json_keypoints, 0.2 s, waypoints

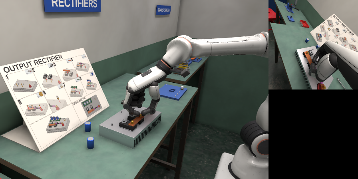R 485 254 75, 1 0 -100, 81 59 0, 0, tips 24 52 155, 26 78 158, 9 61 105, -14 57 94, -30 56 85. Base. Camera 155 950 476, 43 -83 -36, -88 -48 6
{"arm": {"points": [484.2, 254.2, 194.9, 477.0, 247.8, 74.8, 493.1, 259.6, 74.9], "thumb": [24.2, 52.5, 154.9], "index": [25.9, 78.4, 157.6], "middle": [8.9, 61.1, 105.1], "ring": [-13.9, 57.0, 94.1], "little": [-30.4, 55.7, 85.0]}, "base": [0.0, 0.0, 0.000]}

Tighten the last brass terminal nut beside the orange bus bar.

{"arm": {"points": [484.3, 253.7, 194.1, 476.8, 247.3, 74.1, 493.0, 259.1, 74.2], "thumb": [25.2, 56.0, 152.9], "index": [26.9, 75.3, 154.5], "middle": [8.9, 61.1, 101.1], "ring": [-13.9, 57.0, 90.1], "little": [-29.4, 55.7, 81.0]}, "base": [0.0, 0.1, 0.000]}
